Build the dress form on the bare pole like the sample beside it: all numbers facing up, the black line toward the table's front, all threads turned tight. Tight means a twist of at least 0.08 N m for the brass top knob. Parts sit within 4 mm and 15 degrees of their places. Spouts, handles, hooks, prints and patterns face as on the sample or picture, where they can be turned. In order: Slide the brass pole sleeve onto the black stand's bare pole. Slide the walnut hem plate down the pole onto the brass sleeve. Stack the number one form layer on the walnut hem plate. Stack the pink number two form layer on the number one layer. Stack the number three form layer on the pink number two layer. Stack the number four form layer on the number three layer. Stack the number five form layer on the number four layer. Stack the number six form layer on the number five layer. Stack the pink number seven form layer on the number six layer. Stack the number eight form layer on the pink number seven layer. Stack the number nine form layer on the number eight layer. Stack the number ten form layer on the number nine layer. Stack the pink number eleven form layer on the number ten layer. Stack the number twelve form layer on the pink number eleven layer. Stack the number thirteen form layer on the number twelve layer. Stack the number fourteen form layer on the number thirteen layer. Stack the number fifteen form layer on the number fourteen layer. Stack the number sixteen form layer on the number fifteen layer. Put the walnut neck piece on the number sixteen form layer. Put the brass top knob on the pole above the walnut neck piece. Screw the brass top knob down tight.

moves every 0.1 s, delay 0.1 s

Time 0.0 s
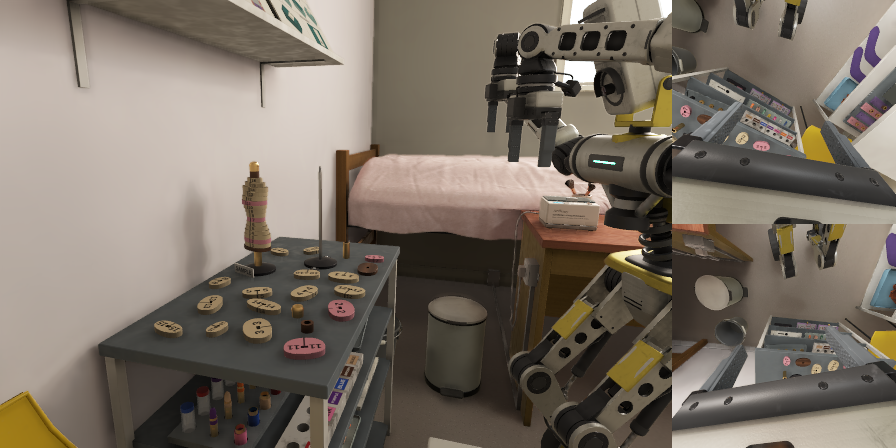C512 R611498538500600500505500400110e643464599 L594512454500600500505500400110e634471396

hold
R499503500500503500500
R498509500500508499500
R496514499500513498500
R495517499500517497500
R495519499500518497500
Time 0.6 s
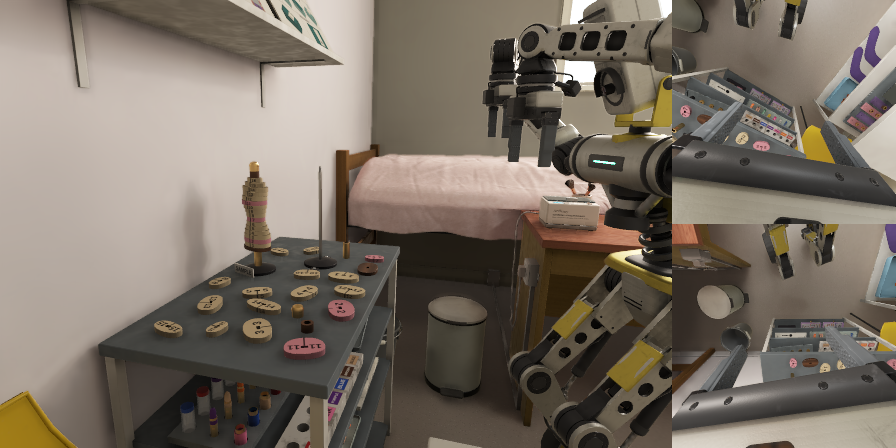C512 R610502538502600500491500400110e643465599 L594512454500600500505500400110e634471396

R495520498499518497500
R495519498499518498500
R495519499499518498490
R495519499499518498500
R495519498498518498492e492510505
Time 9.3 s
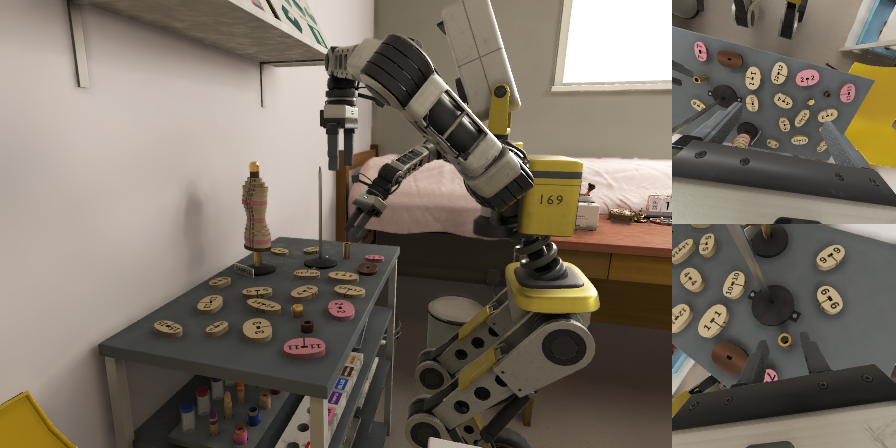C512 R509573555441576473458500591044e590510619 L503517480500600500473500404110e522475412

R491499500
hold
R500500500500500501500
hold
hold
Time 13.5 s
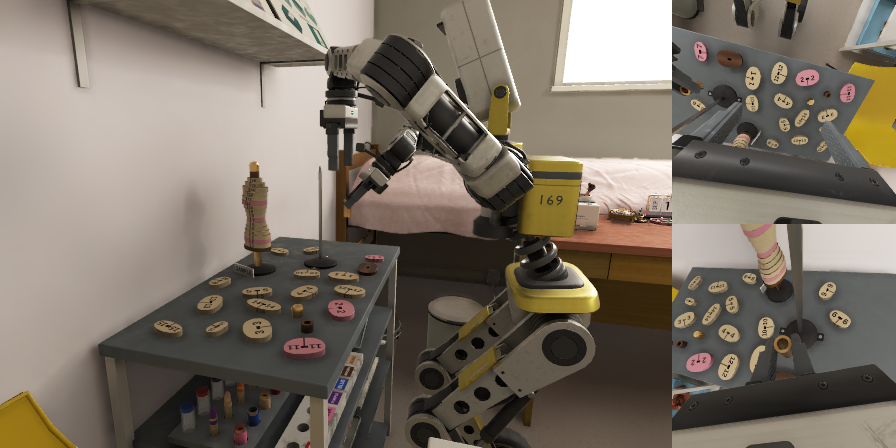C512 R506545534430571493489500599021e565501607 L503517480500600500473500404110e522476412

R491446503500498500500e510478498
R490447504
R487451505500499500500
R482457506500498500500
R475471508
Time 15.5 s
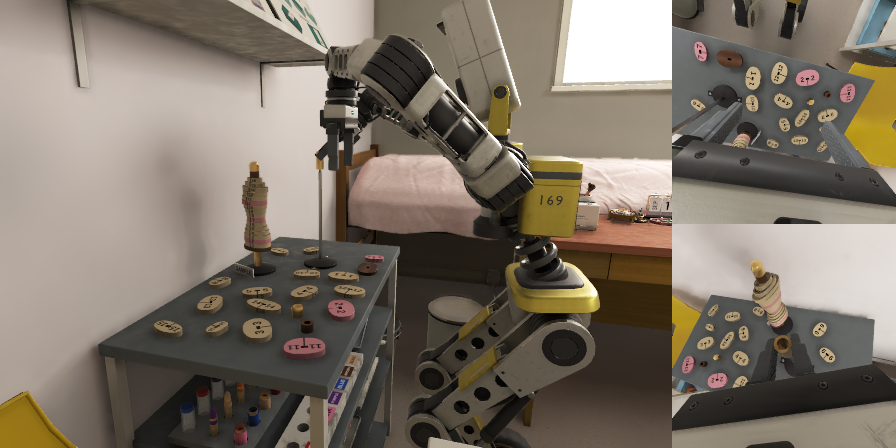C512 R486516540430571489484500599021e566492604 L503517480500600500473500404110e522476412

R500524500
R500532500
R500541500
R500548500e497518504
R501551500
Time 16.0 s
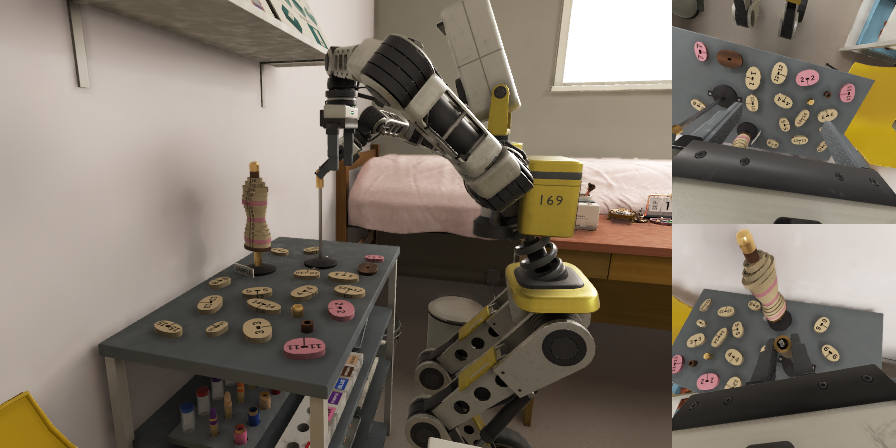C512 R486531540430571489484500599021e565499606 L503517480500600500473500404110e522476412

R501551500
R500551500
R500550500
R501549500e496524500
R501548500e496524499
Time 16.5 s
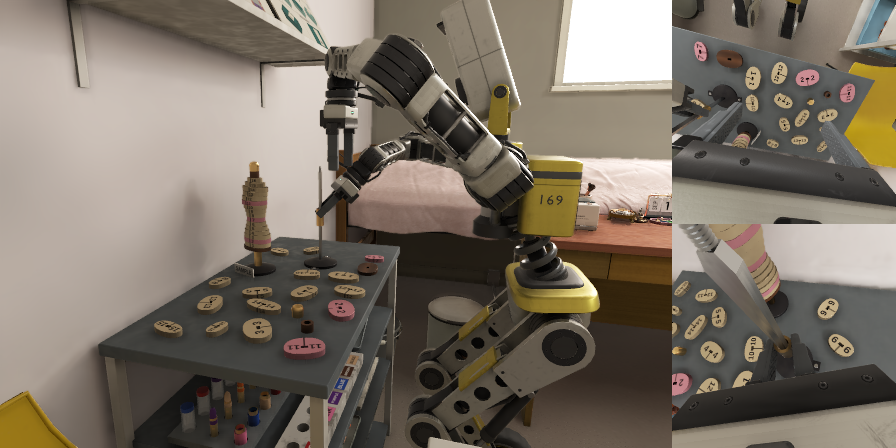C512 R486559540430571489484500599021e563512607 L503517480500600500473500404110e522475412

R500542500e497523498
R500535500e496519496
R500525500
R500516500
R501508500
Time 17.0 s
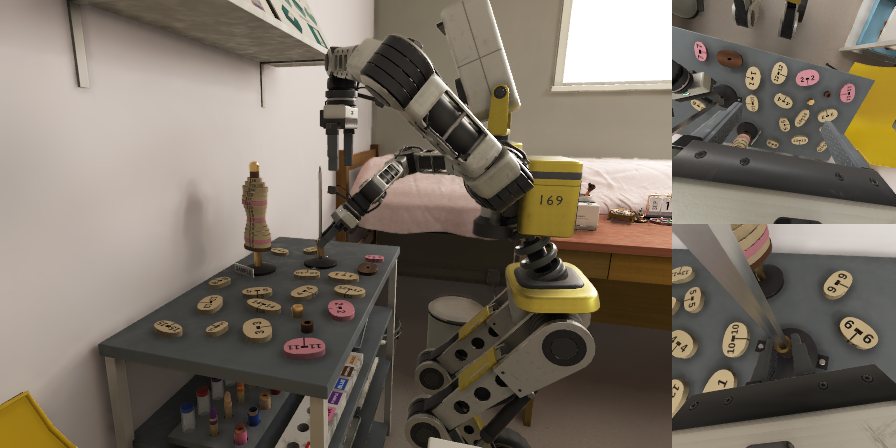C512 R486580540430571489484500599021e561523606 L503517480500600500473500404110e522476412

R501502500
hold
hold
R500500500500500499525
R502499501 L501501500500499500500
R514493503500499500500 L505509500499495499500
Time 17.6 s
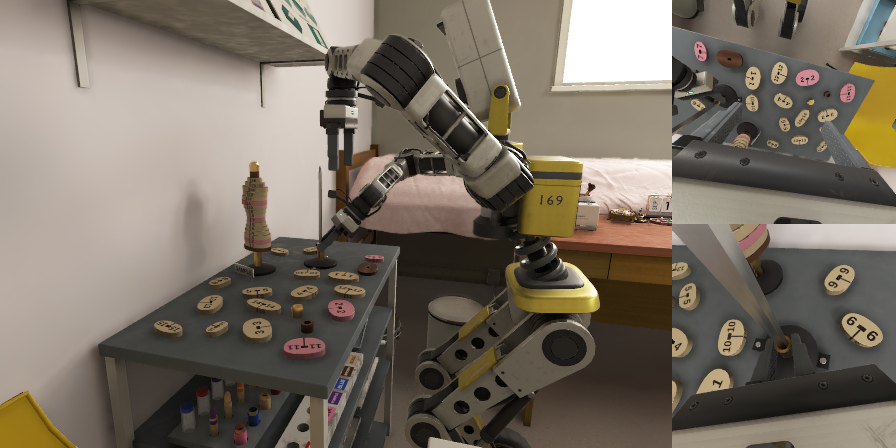C512 R487582540430571489484500599023e561524606 L503517480500600500473500404110e522476412

R527487506500496500519 L511518500499489497500
R532485512500492500500 L516525500499485495500
R531486518500487500530 L518530500500483495500
R527489528500484500500e554483523 L518532501500481494500e499505495
R522492536500483500500e557483519 L519532501500481494497e499504495
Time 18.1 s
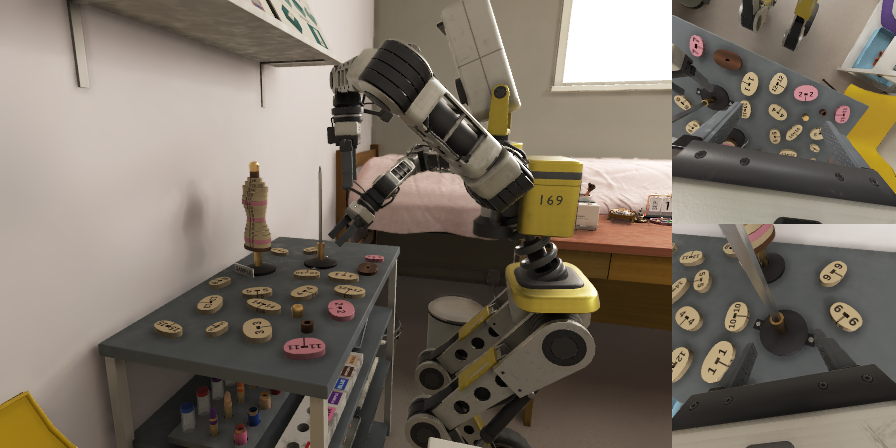C512 R499576545432571481473500596094e575521615 L509527480506600500493500400110e521478410

R517494534500485500500 L520532501500482494500e498506495
R512495527500489500500 L520533501501482494495e497509494
R506497515500494500500 L520534502502482494500e497510494
L520534502502482494496e496510494
L520534503502482493500e496510495
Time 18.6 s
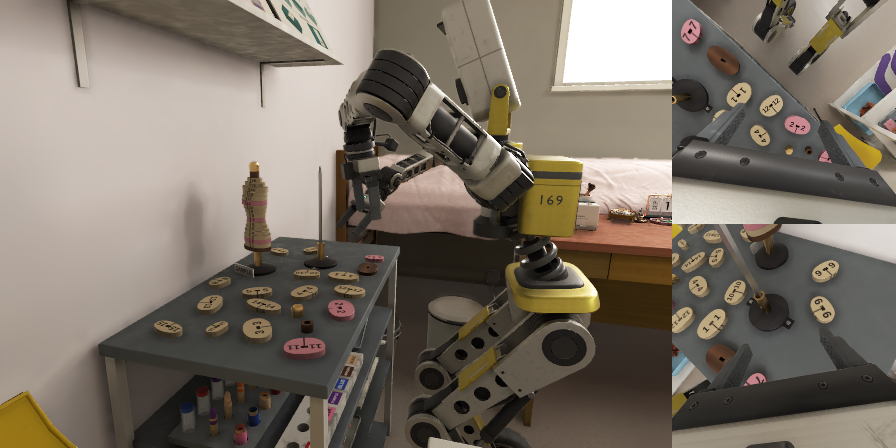C512 R508573560438571466452500588095e597515621 L521547481517598506531500405098e520483407

L520535503503482493495
L520536504504482494500
L521536504504482494495
L521536505505482494500
L521536507505482494495
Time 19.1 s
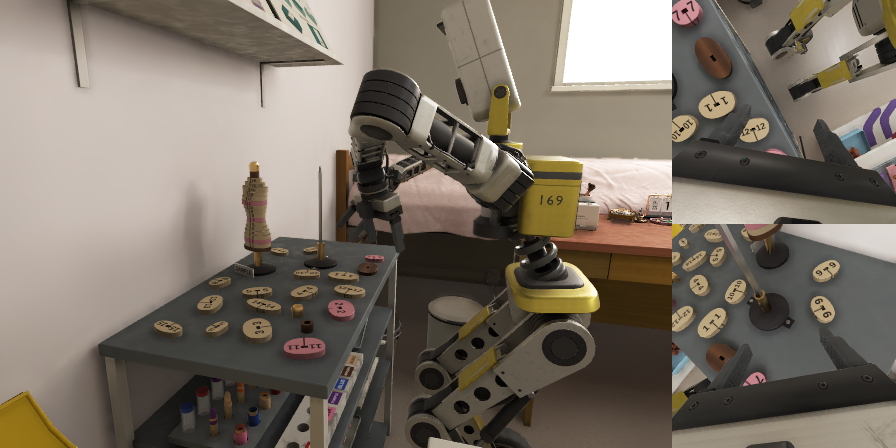C512 R508573560438571466452500588095e597515621 L531565483524595517558500419088e518488405

L519535510506483494500e489527500
L517531513506485494496e487534500
L509521521506486495500e487526508
R500500501 L500511529506486496500e488513516
L490504537507485496500e489508520
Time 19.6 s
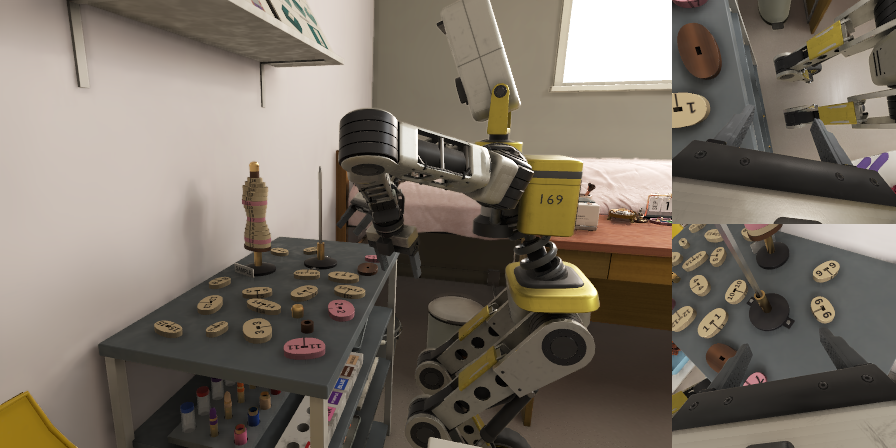C512 R508573560438571466452500588095e597515621 L540581490527590535580500440079e512502406

L484500542508484495500e490507522
L480497544510484495500e491507521
L478495544510484496500
L476494544511484497500
L476494542511485497500
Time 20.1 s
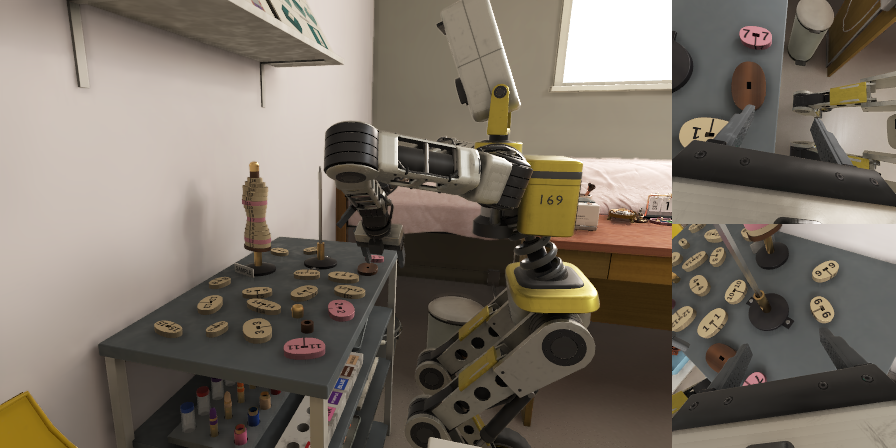C512 R508573560438571466452500588095e597515621 L530581514520579557595500467079e505507420

L480494535509488498500
L484496527507490499500
L490498515504494499500
hold
hold
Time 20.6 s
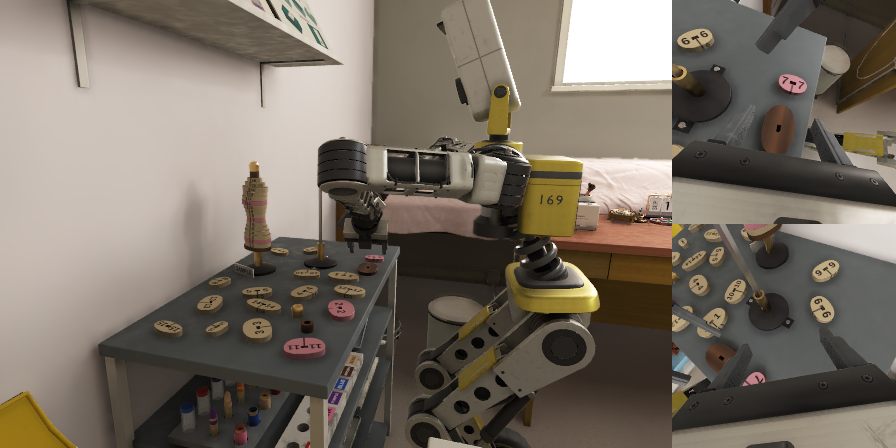C512 R508573560438571466452500588095e597515621 L522579528512571569599499484079e503512425

hold
hold
L501509500500501501500
L502518499
L501523499500501500500e499516504
L500523500e498515503
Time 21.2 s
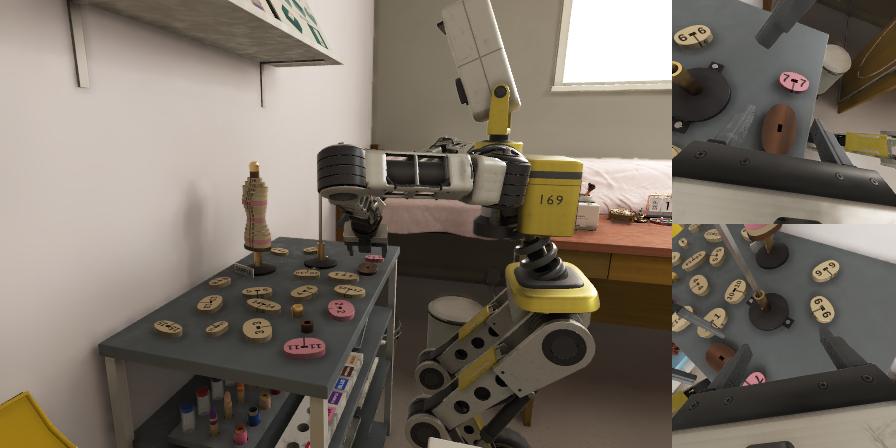C512 R508573560438571466452500588095e597515621 L522583528511571569599500483079e503515425

L500519500e499512502
L500512500
L500507500
hold
hold
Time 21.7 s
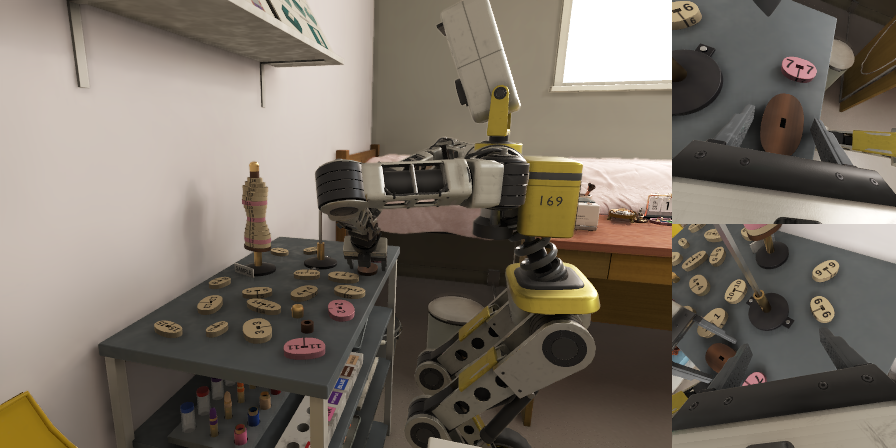C512 R508573560438571466452500588095e597515621 L522591528512571569599500483079e503521426

L500500500500500500475
hold
hold
hold
L500498500
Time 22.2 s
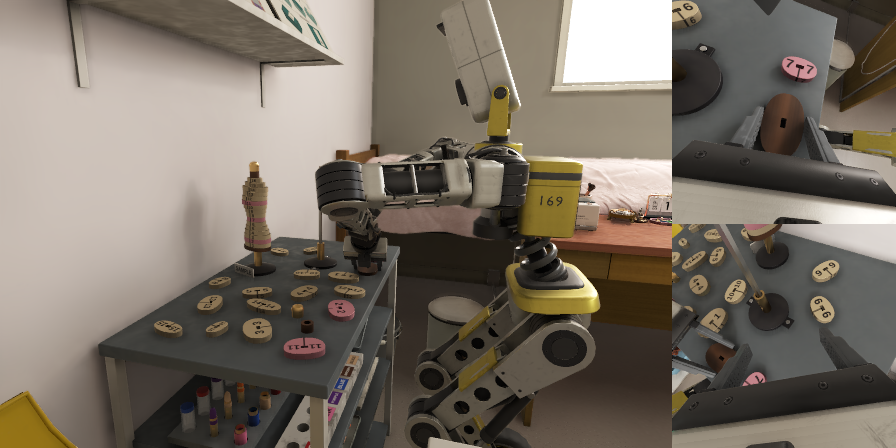C512 R508573560438571466452500588095e597515621 L522592528512571569599500483056e503521426

L500487500
L499474500
L498461501500501500500
L498453501500502500500e505457498
L497449502500502500500
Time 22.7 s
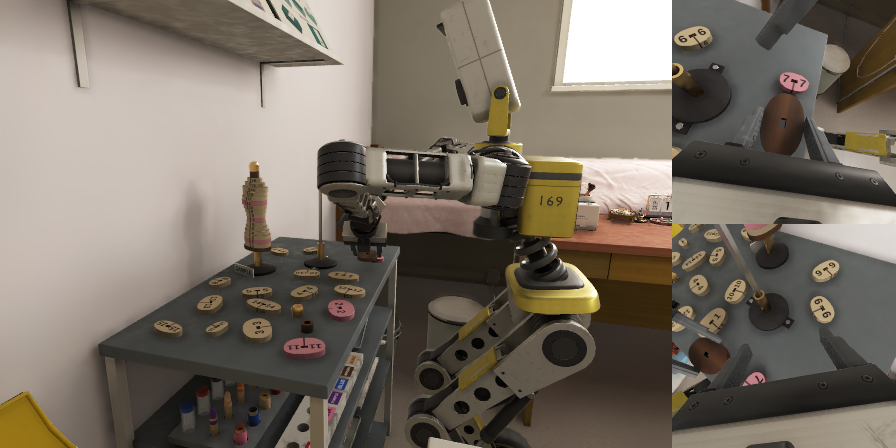C512 R508573560438571466452500588095e597515621 L522576528513571569598500482056e504508425

L496448502500502500500
L495449502500502500500
L493449503500502500500
L492449504
L489449504500502499500
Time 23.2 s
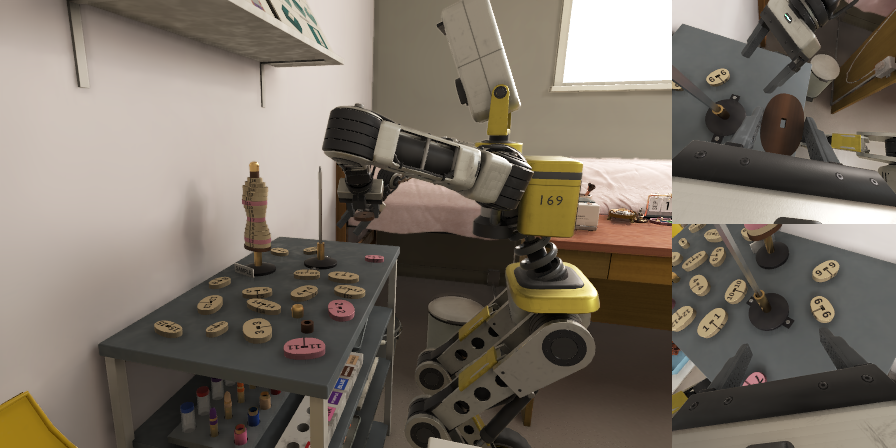C512 R508573560438571466452500588095e597515621 L519551529515571569598501479056e507499421

L488451505
L486451506501502500500e503487505
L483452508
L478455509500502500500
L473464511
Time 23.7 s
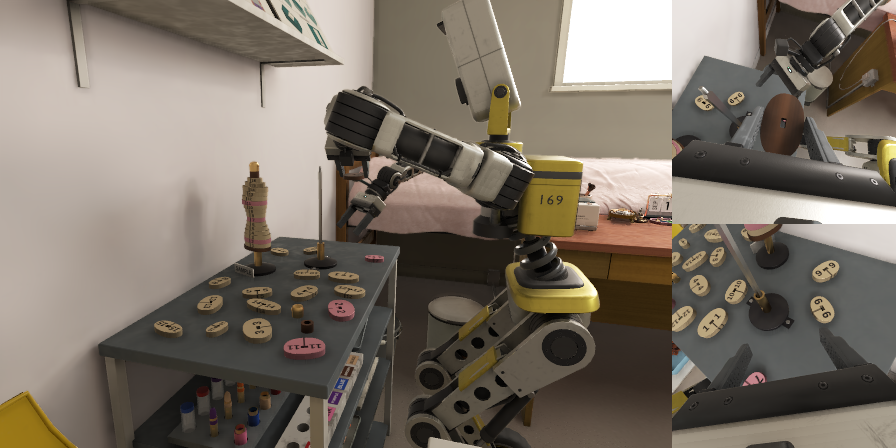C512 R508573560438571466452500588095e597515621 L511524532517571569597500475056e508493422

L467473514500501500500
L462486516500501500500
L461497516500501500500
L468504513
L477506509501500501500
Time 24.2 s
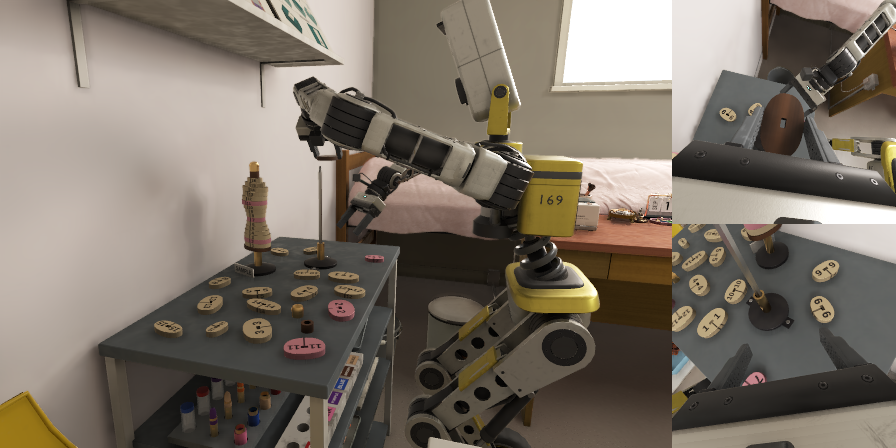C512 R508573560438571466452500588095e597515621 L493515540520571568596500473056e506493436

L488505504
L496502501500500500500
hold
hold
L501502501500499500500
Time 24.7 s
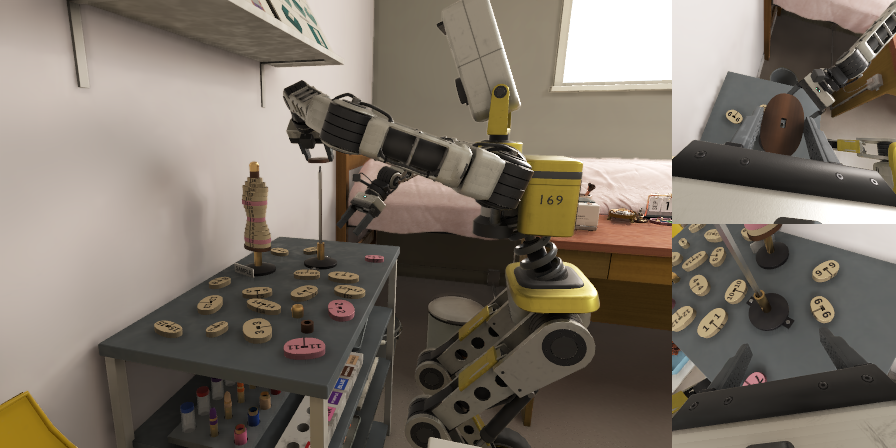C512 R508573560438571466452500588095e597515621 L488516541520571568596500472056e505495440

L501505502500498500500
L501507502
L500508501
L500509500
L500510500
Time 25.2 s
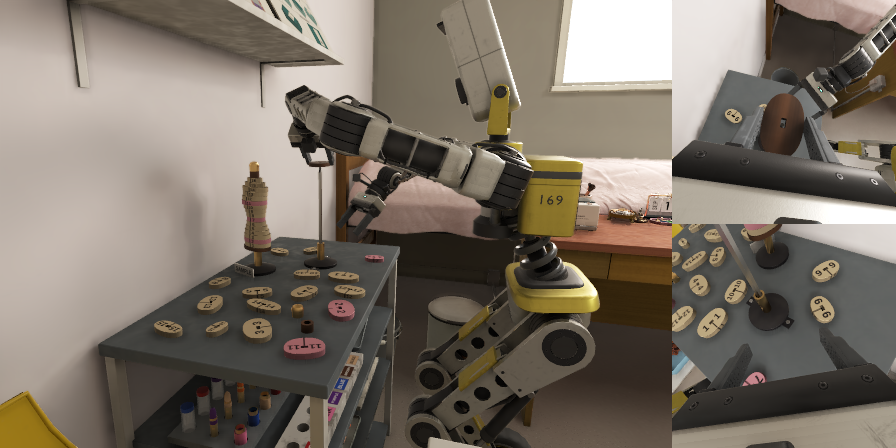C512 R508573560438571466452500588095e597515621 L489519542519571568597500474056e505496439

L500512500
L500516500e499503497
L500523500
L500530500
L499541500
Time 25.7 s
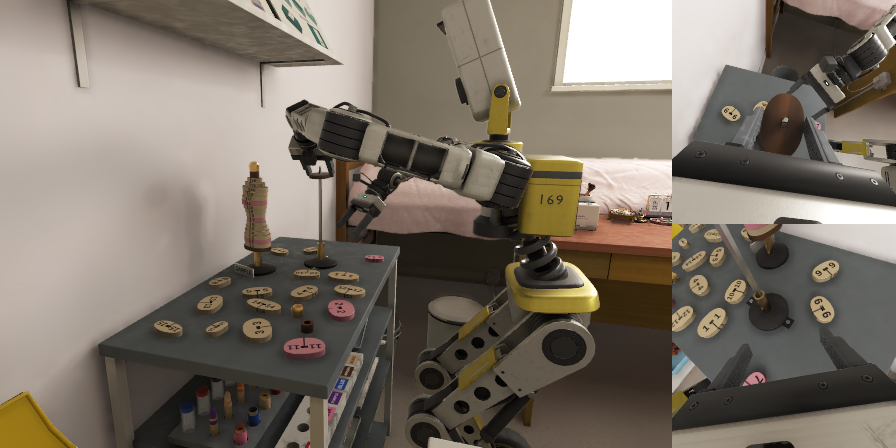C512 R508573560438571466452500588095e597515621 L489529542518571568596500474056e504499438

L500548500
L500551500
L500550500
L500549500
L500548500
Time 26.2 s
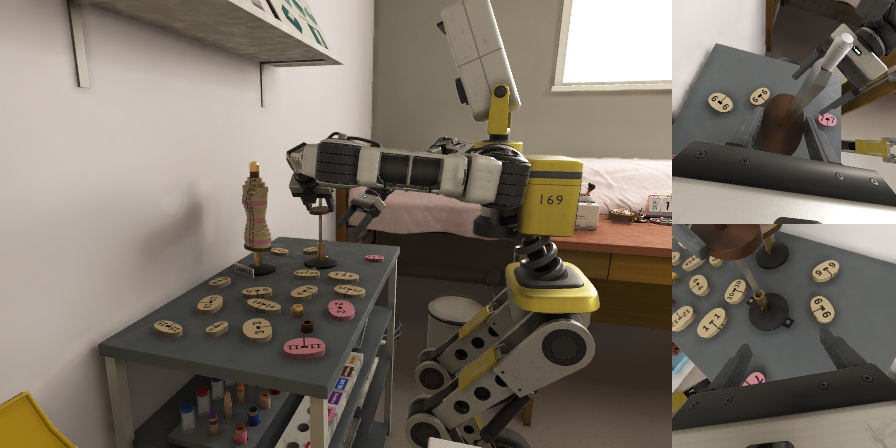C512 R508573560438571466452500588095e597515621 L489555542519571568596500474056e502511437

L500543500
L500535500e500515502
L500525500
L500516500
L500508499
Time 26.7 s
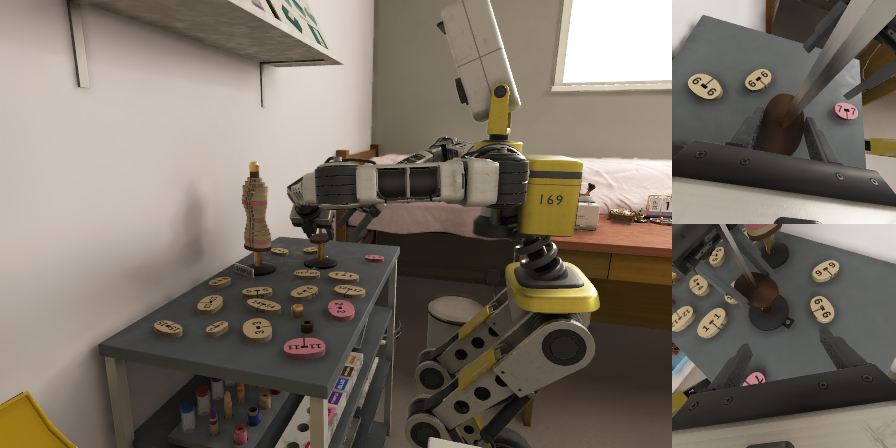C512 R508573560438571466452500588095e597515621 L489574542519571568597500474056e501521438

L500502500
hold
hold
R500500500500499500500 L500500500500500500525
L499499498
L497494486500501500500
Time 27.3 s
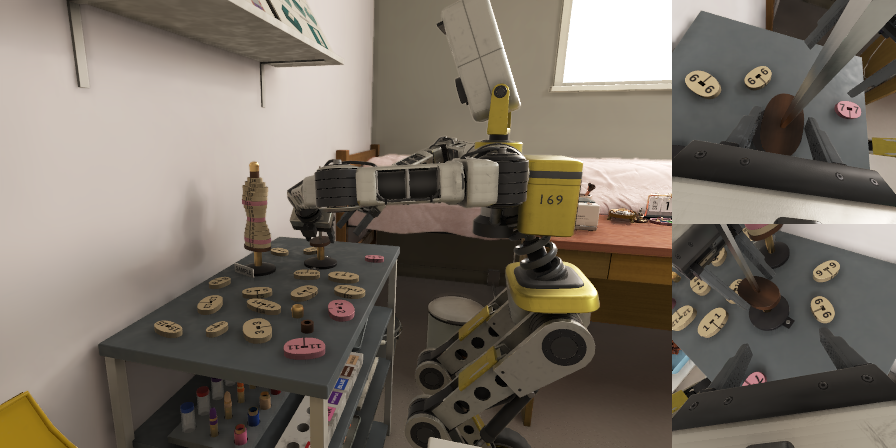C512 R508573560438571465451500587095e597515621 L489575542519571568596500474077e501523438

R500500497 L495490473500504500500
R505499485500495500500 L496489463500510500500
R510499470500489500500 L499492459500515500500
R513498458500485501500 L503496457500518500500
R514497452500482501500 L507501457500519500509
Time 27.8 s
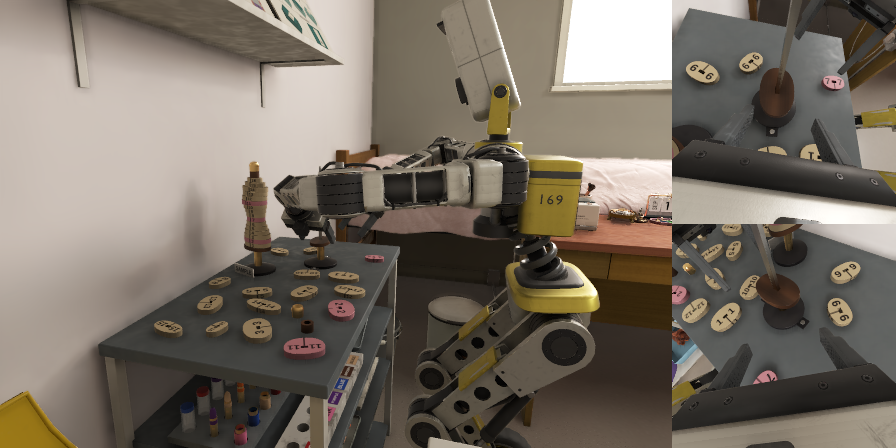C512 R510572552442571459442500582095e595515621 L487571525529571564591501458081e503523427

R510497451499481500500e469492492 L509504458500519500500
R503498452499482500500e461489488 L510505459500518499515
R494504453500482500500 L511506459500518499500
R488509453500482500500 L511505458500518500522
R484513455500482500500 L511506458499519500500
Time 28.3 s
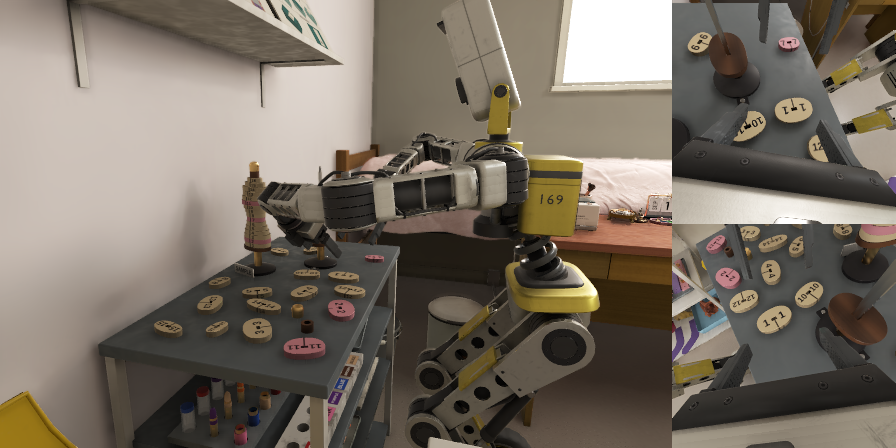C512 R512573526459570442418500557095e577511615 L493573503549570551571501430103e506526416

R483514458500482500500 L511506459499519500505e505498487
R484512466500485500500 L510506459499518500500e505496487
R488509476500489500500 L510505458500518500500
R494504487500494500500 L510505458500519500500
L510506459499519500500
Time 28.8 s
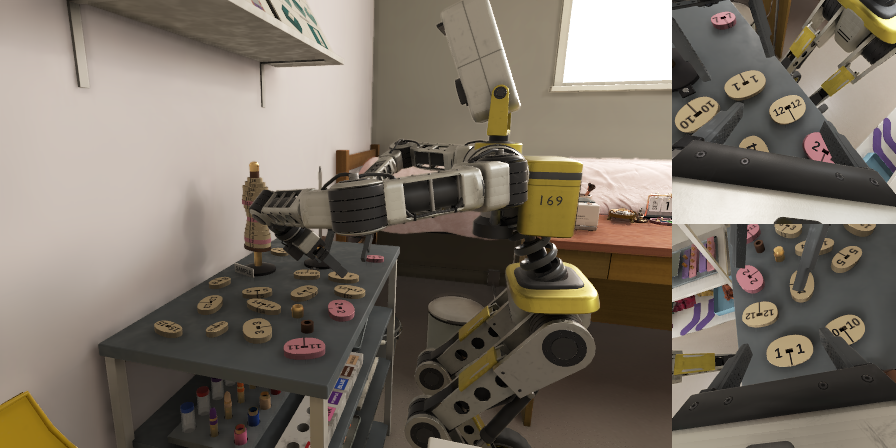C512 R505579507477571433406500534095e556517602 L499576480563571531544501410108e509525408

L510506460499518500500
L510505461500517499500
L508504467500514499500
L506503476499510500500
L503502487499506500500
